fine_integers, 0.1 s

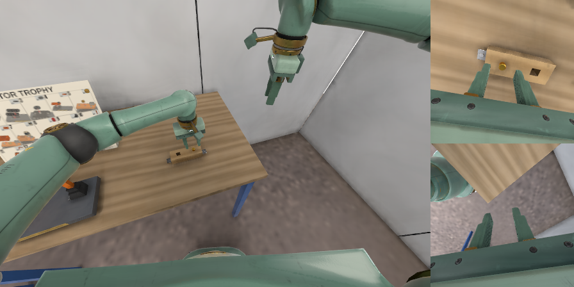R 510 -189 310, 1 1 -100, 98 -19 1, 35. L 527 71 76, 0 -1 -100, -26 96 -1, 41. Base. Camera 139 -4 556, 63 -3 -78, -5 -100 0
51037,-18859,31017,24272,19939,134,3479,52735,7113,7631,4155,-31086,107,4091,0,0,0

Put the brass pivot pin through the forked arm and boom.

51049,-18859,31006,24272,19940,131,3479,52991,7196,5474,4140,-31096,98,4091,3,-6,0
